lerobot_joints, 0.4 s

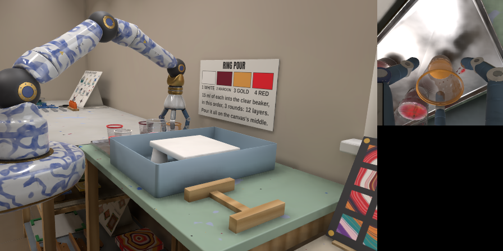R joints -24 49 -19 71 17 63 71, 616 136 50, -1 0 -100, 39 -92 -1, 77, tips 0 -47 147, 40 23 147, -40 23 147. Torso joints 467. Base. Camera 5 -863 290, 56 81 -18, 83 -56 4
{"j1.pos": -24.4, "j2.pos": 49.3, "j3.pos": -19.2, "j4.pos": 70.9, "j5.pos": 16.7, "j6.pos": 63.1, "j7.pos": 70.7, "grip.pos": 54, "thumb_x.pos": 0.0, "thumb_y.pos": -46.9, "thumb_z.pos": 147.0, "index_x.pos": 40.4, "index_y.pos": 23.2, "index_z.pos": 146.8, "middle_x.pos": -40.2, "middle_y.pos": 23.4, "middle_z.pos": 146.6, "t1.pos": 467.1, "forward.pos": 0.0, "left.pos": 0.0, "turn_left.pos": 0.0}

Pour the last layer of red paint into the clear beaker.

{"j1.pos": -25.4, "j2.pos": 44.4, "j3.pos": -20.2, "j4.pos": 70.3, "j5.pos": 15.5, "j6.pos": 68.5, "j7.pos": 72.4, "grip.pos": 55, "thumb_x.pos": 0.0, "thumb_y.pos": -47.2, "thumb_z.pos": 147.1, "index_x.pos": 40.9, "index_y.pos": 23.6, "index_z.pos": 146.8, "middle_x.pos": -40.8, "middle_y.pos": 23.7, "middle_z.pos": 146.5, "t1.pos": 467.1, "forward.pos": 0.2, "left.pos": 0.0, "turn_left.pos": 0.0}
